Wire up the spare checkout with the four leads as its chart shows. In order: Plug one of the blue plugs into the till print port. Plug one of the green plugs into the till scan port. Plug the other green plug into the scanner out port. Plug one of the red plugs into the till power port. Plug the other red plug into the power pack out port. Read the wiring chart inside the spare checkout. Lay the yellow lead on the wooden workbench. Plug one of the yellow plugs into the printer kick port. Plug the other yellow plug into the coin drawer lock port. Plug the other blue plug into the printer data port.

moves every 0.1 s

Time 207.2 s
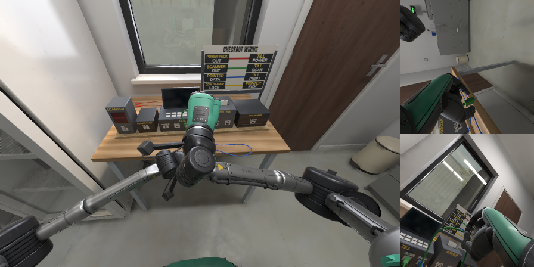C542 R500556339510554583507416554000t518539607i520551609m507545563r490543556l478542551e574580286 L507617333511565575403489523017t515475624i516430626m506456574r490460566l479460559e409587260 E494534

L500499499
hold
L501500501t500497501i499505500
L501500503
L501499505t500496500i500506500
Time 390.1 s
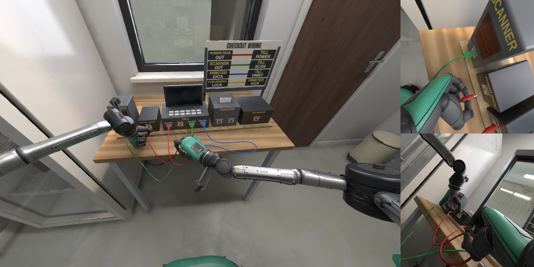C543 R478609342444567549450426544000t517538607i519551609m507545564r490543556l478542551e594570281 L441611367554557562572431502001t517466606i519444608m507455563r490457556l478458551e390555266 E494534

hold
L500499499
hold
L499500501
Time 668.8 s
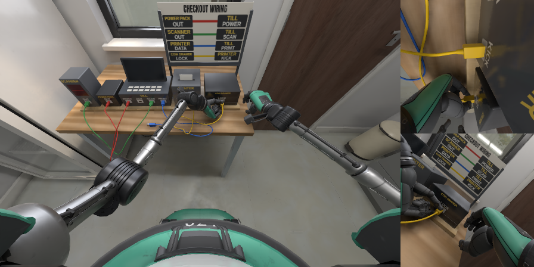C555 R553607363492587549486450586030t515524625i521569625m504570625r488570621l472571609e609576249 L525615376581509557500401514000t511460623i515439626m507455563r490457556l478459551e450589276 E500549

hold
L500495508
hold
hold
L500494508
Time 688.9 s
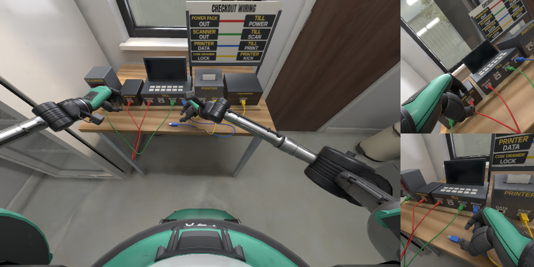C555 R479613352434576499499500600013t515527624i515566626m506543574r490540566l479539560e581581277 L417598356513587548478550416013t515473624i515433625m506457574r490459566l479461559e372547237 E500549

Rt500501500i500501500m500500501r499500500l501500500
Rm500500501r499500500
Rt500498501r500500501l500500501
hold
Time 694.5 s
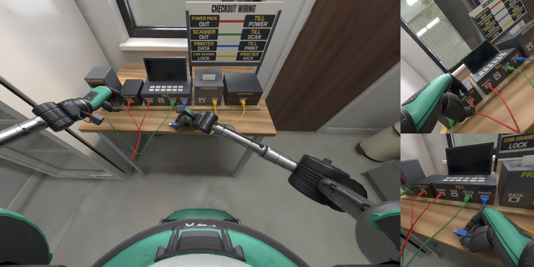C555 R472624351434575501502500600002t516533625i516558626m506544573r490540565l479539558e572586275 L417598356513587548478550416013t515473624i515433625m506457574r490459566l479461559e372547238 E500549

Rm500500497r500500497l501500497
Ri502488496m500500497r500500497l501500498
Rm500500497r500500497l500500498
Rm500500497r500500497l500500498
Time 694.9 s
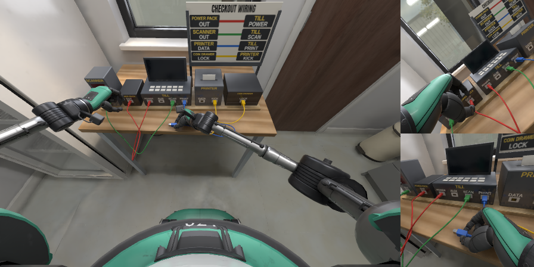C555 R472624351434575501502500600002t516534624i516558626m506544569r490540561l479540555e572586275 L417597356513587548478550416013t515473624i515433625m506457574r490459566l479461559e372547238 E500549

hold
R500502500t500513496i502487495m500500497r500501497l500501498 L501500500
R500492500498503500500m500500497l500501498 L505500501
R501481499496506500500i503486495m500500497r500501498l500501498 L509501502
R501475500493509501500t500512496i502488496m500500497r500501498l500501498 L512501502500499500500
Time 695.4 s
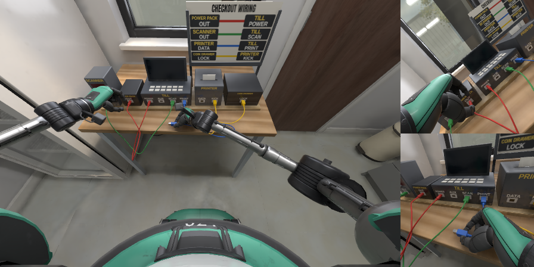C555 R472621350434575502506503600002t516534624i516557626m506544565r490541558l479541552e572586275 L419598356513587548478550416013t515473624i515433625m506457574r490459566l479461559e373549238 E500549

R503478501490511502500t500508498i501492498m500501498 L512501501
R504484502488512504500t500509498i500491497r499501499 L512500501
R505488502486513505500t501506499i501493498r499501500 L512501502
R506492502485514505500m500500501r500501501l500500501 L514502502500499500500
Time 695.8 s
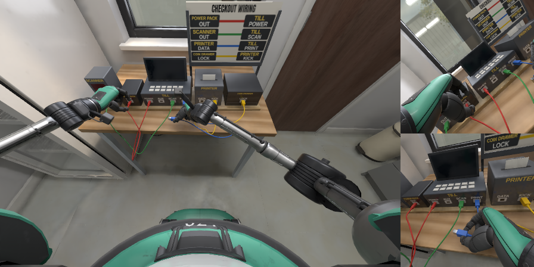C555 R473614351431572501522519596003t515533625i516558626m507545563r490542556l478541551e570587276 L423598357512587548479550416013t515473624i515433625m506457574r490459566l479461559e374554239 E500549

R506492502485514505500t501507498m500499502 L514502502
R506492502486514505500r500500501l501499502e495498503 L514501501
R506491502486513505500 L513501501
R507492502486513505500 L514501502500499500500
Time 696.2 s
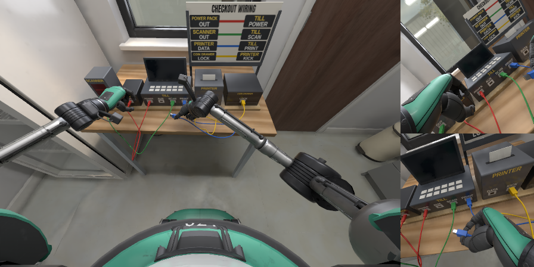C555 R476611352426567501537539584003t516533625i516558626m507544565r490542558l479541553e567586277 L429599358512587549480550416013t515473624i515433625m506457574r490459566l479461559e376560241 E500549

R506492502486514506500 L514502502
R506493502486514506500 L515501502
R506493502486514506500 L514501502
R507496502488513508500 L514501502500499500500
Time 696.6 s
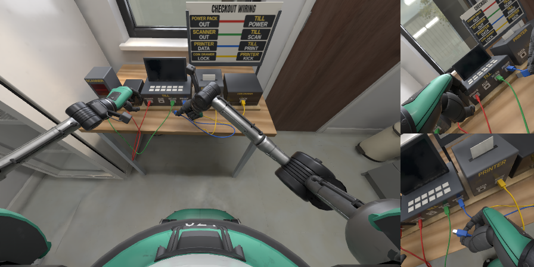C555 R478608353421561504548557567003t516533625i516558626m507544565r490542558l479540553e564587277 L434600359511587548481550415013t515473624i515433625m506457574r490459566l479461559e379565243 E500549

R507499502490514511500e503503496 L514502502
R508501502491514512500e509502496 L515501501
R507501502491514512500e509502496 L514501501501499500500
R507501501491514512500 L514501502
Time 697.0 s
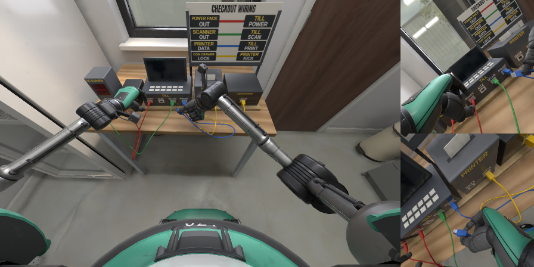C555 R480607354414549513549573548003t516533625i516558626m507544565r490542558l479540553e566588276 L440600359511587549482550415013t515473624i515433625m506457574r490459566l479461559e382570245 E500549

R507501501491514512500 L514502502500499500500
R507501501491514512500 L514502502
R506501501491514512500 L514502501500499500500
R506501501492514512500 L514502501
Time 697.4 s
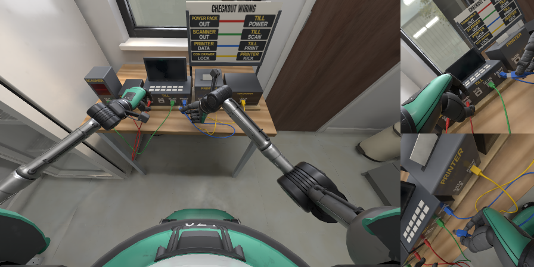C555 R483608355410537525543585529003t516533625i516558626m507544565r490542558l479540553e566591271 L446601360510587549483550415013t515473624i515433625m506457574r490459566l479461559e386575247 E500549

R506501501492514512500 L514502501500499500500
R506502501492514512500 L514503502
R506502502492514513500 L514503502500499500500
R506504502494515513500 L514503502
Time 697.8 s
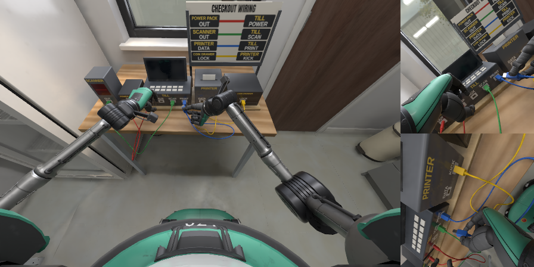C555 R485608356411525539532594512003t516533625i516558626m507544565r490542558l479540553e564595266 L451602361510587549484550415013t515473624i515433625m506457574r490459566l479461559e391579249 E500549

R507506502497516512500 L514503501500499500500
R507508501499517512500 L514504501
R507509502499517512500e496510478 L514503501500499500500
R506510502499517512500t500508498i501491497m500500501r500500501 L514503501
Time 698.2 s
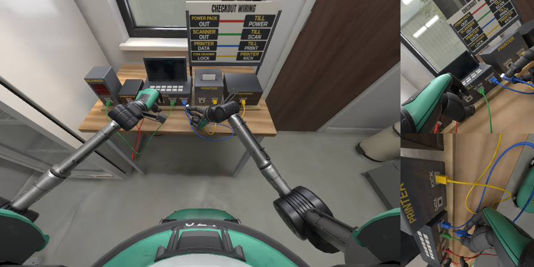C555 R488611357419512558517598503003t516533625i516558626m507544565r490542558l479540553e562599257 L457604361509587549484550415013t515473624i515433625m506457574r490459566l479461559e395583251 E500549

R506508503499516512500t500507498i501492497 L514503501501499500500
R508508503499514511500t500508498i501491497 L514504501
R510507505499512509500t500507498i501492498 L513503501500499500500
R514506507500506506500 L512502502
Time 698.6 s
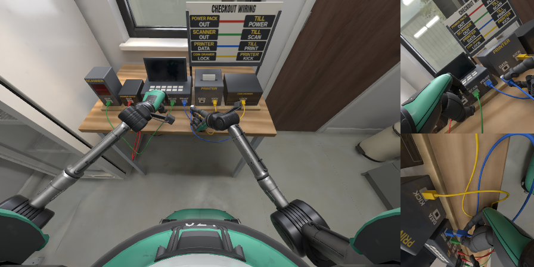C555 R492613360431502572503600500003t515533625i516558626m507544566r490542559l479540553e559602250 L462605362508587549485550415013t515473624i515433625m506457574r490459566l479461559e400587252 E500549

R516504509500499503500 L511503502500499500500
R519503511500495500500 L510503501
R518503511500494500500 L511503500
R518503510500494500500 L510502501500499500500
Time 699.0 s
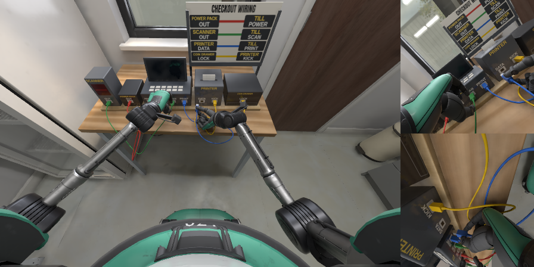C555 R499615363429500570500600499003t515533625i516558626m507544566r490542559l479540553e564601252 L467606362508587549486550415013t515473624i515433625m506457574r490459566l479461559e404589253 E500549

R517502509500494500500e517493511 L510502501
R511501506 L507501501
hold
hold
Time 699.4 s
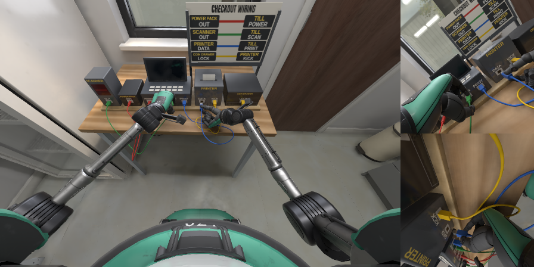C555 R503616366425500566500600499003t515533625i516558626m507544566r490542559l479540553e568599255 L469607362507587549487550414013t515473624i515433625m506457574r490459566l479461559e406591254 E500549

R500500499
hold
hold
hold
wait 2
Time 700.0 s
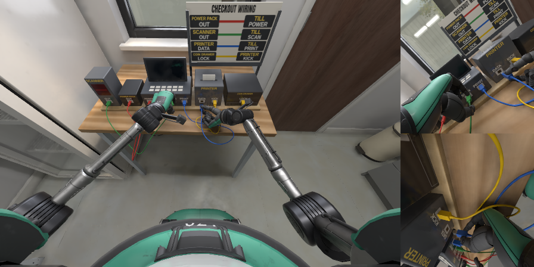C555 R503616366425500566500600499003t515533625i516558626m507544566r490542559l479540553e568599255 L469607362508587549487550414013t515473624i515433625m506457574r490459566l479461559e407591254 E500549

R500500503499500500500
R501501507498500500500
R501500509498500501500
R501500509498500501500
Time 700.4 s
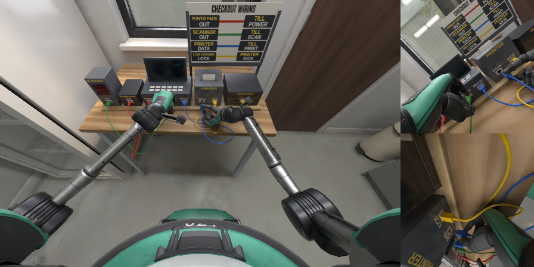C555 R504616368425501566499600497003t515533625i516558626m507544566r490542559l479540553e567598257 L469607362508587549487550414013t515473624i515433625m506457574r490459566l479461559e407591254 E500549

hold
R500499502
R500499500
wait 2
R501499502
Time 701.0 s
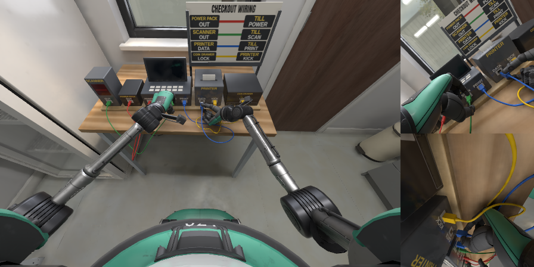C555 R504616369425502566499600496003t515533625i516558626m507544566r490542559l479540553e567598259 L469607362508587549487550414013t515473624i515433625m506457574r490459566l479461559e407591254 E500549

R501499503
R501499503
hold
R500500501
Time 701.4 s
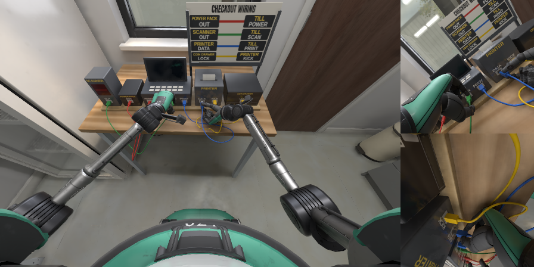C555 R504616370425502566499600496003t515533625i516558626m507544566r490542559l479540553e567598260 L469607362508587549487550414013t515473624i515433625m506457574r490459566l479461559e407591254 E500549

R500500502
R500500504
R500500504
hold
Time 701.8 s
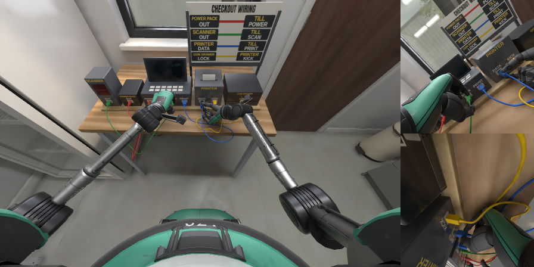C555 R504616371425502566499600496003t514533625i516558626m507544566r490542559l479540553e566597261 L469607362508587549487550414013t515473624i515433625m506457574r490459566l479461559e407591254 E500549

hold
Rt502509498i502490497r500500499
R500499501t502510497i502489496m500501499l500501499
Rt502512497i502488496m500501498r500501498
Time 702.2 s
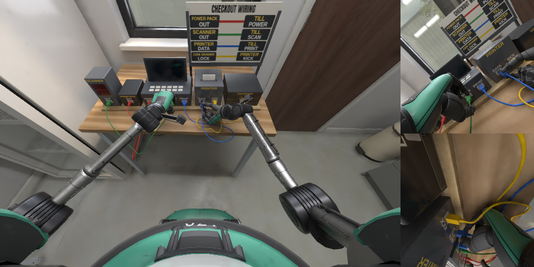C555 R504616371425502566499600496002t515534625i516558626m507545566r490542558l479541553e566597261 L469607362508587549487550414013t515473624i515433625m506457574r490459566l479461559e407591254 E500549

R500499502499500500500t502513496i502486495l500501498
R500499503498500500500m500500498r500501498
R500499503498500500500
Ri502487495
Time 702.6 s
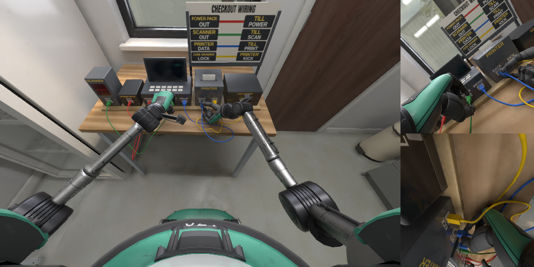C555 R504616372425503566499600494002t514534624i516558626m507545563r490543556l478542551e566597262 L469607363508587550487550414013t515473624i515433625m506457574r490459566l479461559e407591254 E500549

R500499502499500500500m500500499
hold
Rt503511497i502487496
hold
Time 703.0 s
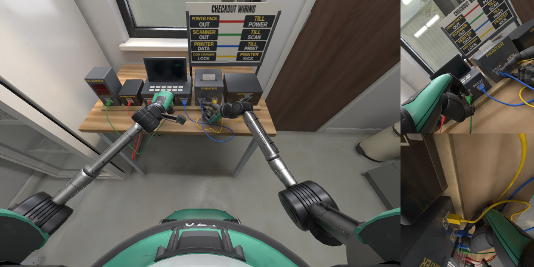C555 R504616372425504566499600493002t514534624i516558626m507545563r490543556l478542551e566597262 L469607363508587550487550414013t515473624i515433625m506457574r490459566l479461559e407591254 E500549

Rt503513496i503485495
R500499503498500499500t503517494i503481492
R500499504496500498500t503518494i503480492
Rt504518494
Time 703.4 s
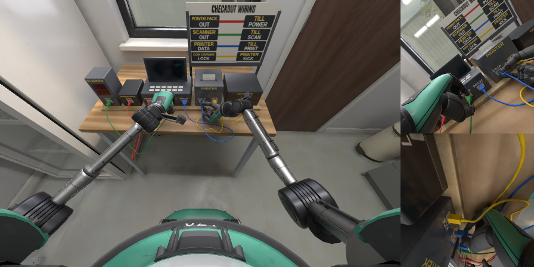C555 R504616372425507566501600490002t513534624i516557626m507545563r490543556l478542551e566596263 L469607363508587550487550414013t515473624i515433625m506457574r490459566l479461559e407591254 E500549

hold
hold
hold
R499500504499500500500
R499500505498500500500
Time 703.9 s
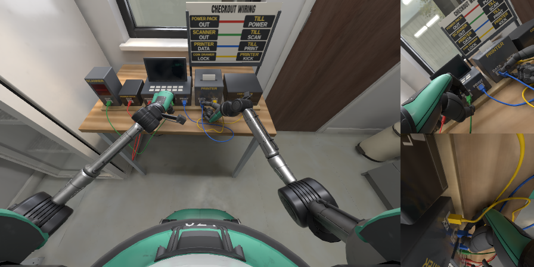C555 R504616372425508565501599489002t513534624i516557626m507545563r490543556l478542551e566596264 L469607363508587550487550414013t515473624i515433625m506457574r490459566l479461559e407591254 E500549

R500500505498500500500
R500500504
hold
hold
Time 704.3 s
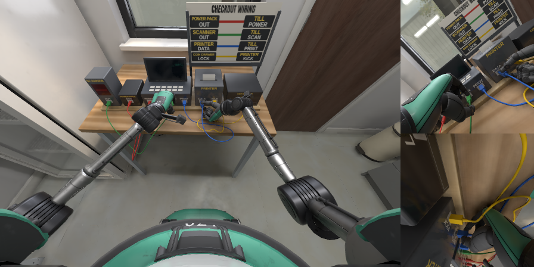C555 R504616373425509565501599488002t513534624i516557626m507545563r490543556l478542551e566595265 L469607363508587550487550414013t515473624i515433625m506457574r490459566l479461559e407591255 E500549

hold
R499500504499500500500t507527489i506472487m500500501
R499501505t508535483i508465480
Rt508535483i508464480
R500501505m500500499
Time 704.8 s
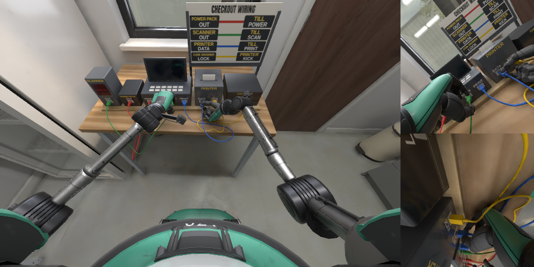C555 R504616373425509565501599487001t513536624i516557626m507545564r490543556l478542551e565595266 L469607363508586550487550415013t515473624i515433625m506457574r490459566l479461559e407591255 E500549

Ri508464479
hold
hold
R499500506498501500500
R499499507
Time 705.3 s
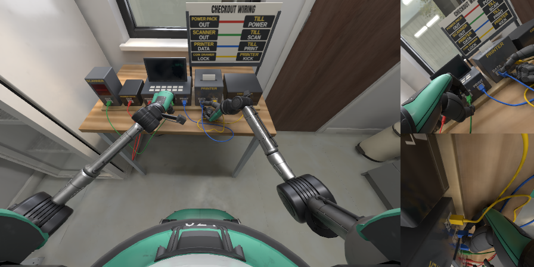C555 R504616374425510565501599485000t512536624i516558626m507545563r490543556l478542551e565595266 L469607363508586550487550415013t515473624i515433625m506457574r490459566l479461559e407591255 E500549

R499499507498501499500
Rt511534483i508464480
hold
R499500506500500500500
hold
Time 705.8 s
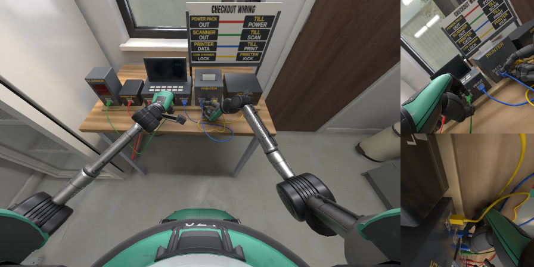C555 R504616374425511565501599484000t513536624i516558626m507545563r490543556l478542551e565594267 L469607363508586550487550415013t515473624i515433625m506457574r490459566l479461559e407591255 E500549

hold
R499500508499500500500
R499499509
R499499509499501500500t507534483i508463479
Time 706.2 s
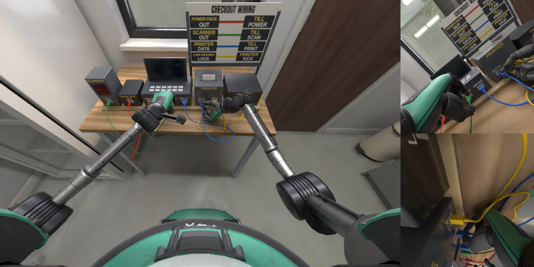C555 R504616374424512564501599483000t512537623i516558626m507545563r490543556l478542551e565594268 L469607363508586550487550415013t515473624i515433625m506457574r490459566l479461559e406591255 E500549

hold
hold
hold
R498498508497500500500
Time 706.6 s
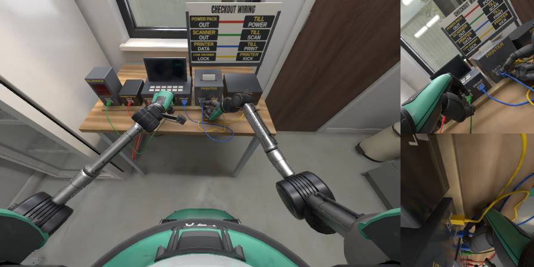C555 R504616374425512565501598482000t511537623i516558626m507545563r490543556l478542551e565594268 L469607363508586550487550415013t515473624i515433625m506457574r490459566l479461559e406591255 E500549

R498497508494500500500
R498497508
R498498508498501500500
hold
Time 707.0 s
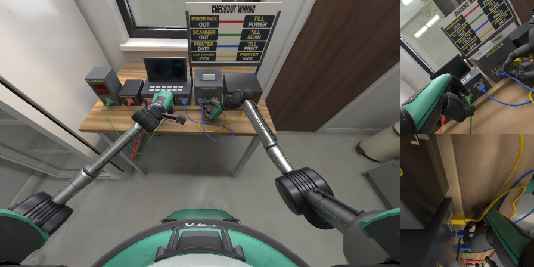C555 R504616374425516564501597476000t510538623i515559626m507545563r490543556l478542551e564593270 L469607363507586550487550415013t515473624i515433625m506457574r490459566l479461559e406591255 E500549

hold
hold
R498498509500500500500
R498497510499500500500
R498497510499501500500
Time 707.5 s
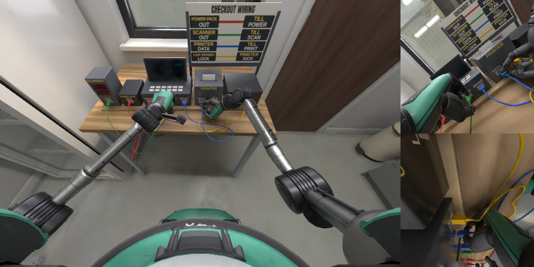C555 R504616375424517563501597475000t510539622i515560626m507545563r490543556l478542551e564592271 L469607363507586550487550415013t515473624i515433625m506457574r490459566l479461559e406591255 E500549

hold
hold
R499498510
R500497511500500501500
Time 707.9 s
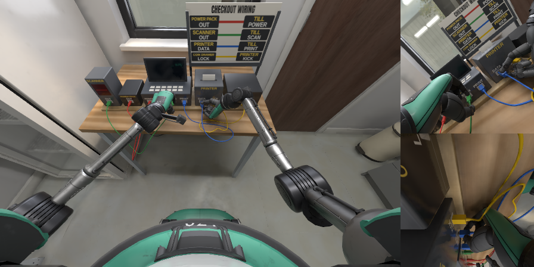C555 R504615375425518563501596474000t509540622i515560627m507545563r490543556l478542551e564592272 L469607363507586550487550415013t515473624i515433625m506457574r490459566l479461559e406591255 E500549

hold
hold
Rt511528486
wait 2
R499497510498501500500
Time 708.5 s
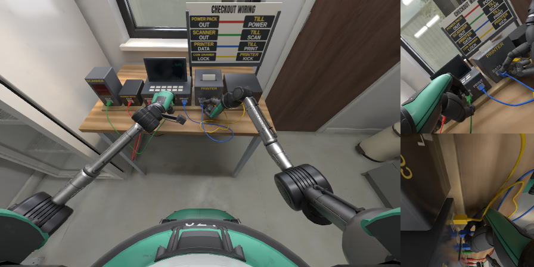C555 R504615375424518563500596472000t507541621i515561627m507545562r490543556l478542551e564591272 L469607363508586550487550415013t515473624i515433625m506457574r490459566l479461559e406591255 E500549

R500496510495501500500
R500495510496501500500
hold
R499497509
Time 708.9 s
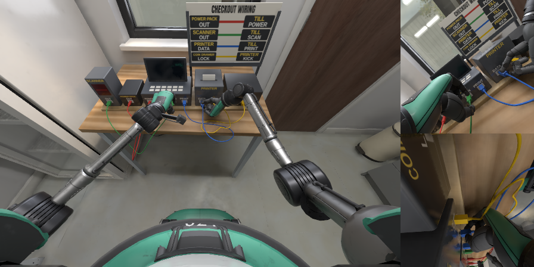C555 R505615376424522562500594467000t507543621i515562627m507545562r490543556l478542551e563590274 L469607363508586550487550415013t515473624i515433625m506457574r490459566l479461559e407591255 E500549

hold
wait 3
R499496509
R499495509
hold
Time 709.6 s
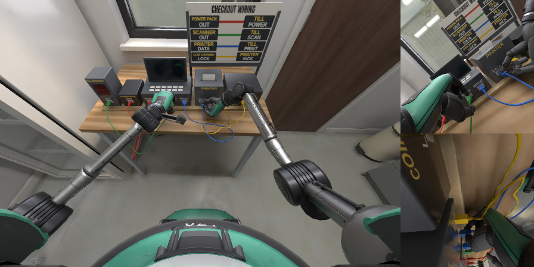C555 R505615376424522562500594467000t507543620i515563627m507545562r490543556l478542551e563590275 L469607363508586550487550415013t515473624i515433625m506457574r490459566l479461559e407591255 E500549

hold
R498496509
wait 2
R498495509
R498494510
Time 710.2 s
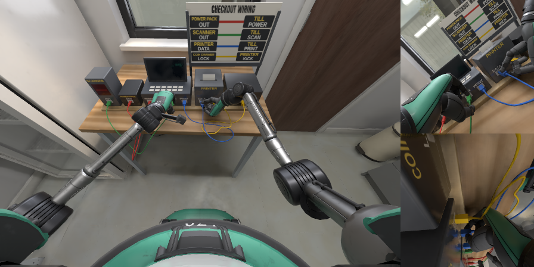C555 R505614376424522562500594466000t507544620i515563627m507545562r490543556l478542551e563589275 L469607363508586550487550415013t515473624i515433625m506457574r490459566l479461559e406591255 E500549

hold
hold
hold
hold
R497494509
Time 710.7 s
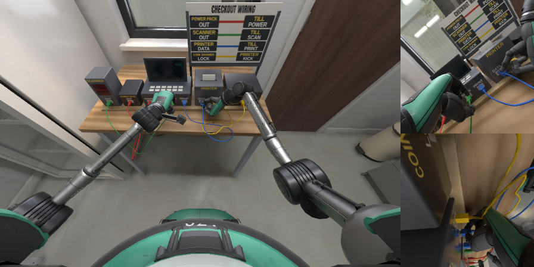C555 R504614376424522561500594466000t507544620i515564627m507545562r490543556l478542551e563589275 L469607363508586550487550415013t515473624i515433625m506457574r490459566l479461559e406591255 E500549

R496493509
hold
hold
hold
